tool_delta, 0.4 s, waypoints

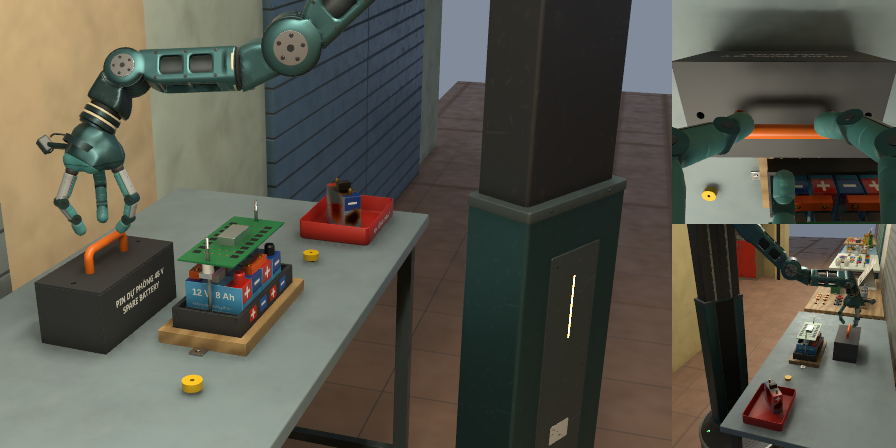R -377 497 1354, 0 100 0, 76 0 65, 54, tips 0 -35 152, 31 18 152, -31 18 152. Base. Camera 1450, 0 35 94, 100 0 0

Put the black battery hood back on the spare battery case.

R502499519500500500493t500502500i496498499m503498499 B500500500
